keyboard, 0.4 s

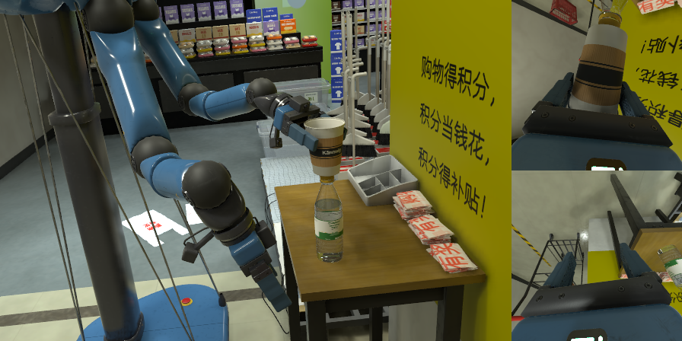R -10 470 684, 40 91 6, -21 3 98, 82. L 127 299 970, 60 34 -73, 77 0 63, 81. Camera 596, -3 35 94, 100 9 0

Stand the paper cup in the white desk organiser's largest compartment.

R> d24 f14 w49 i1 q2 l9 L> d20 r24 w44 q5 x4
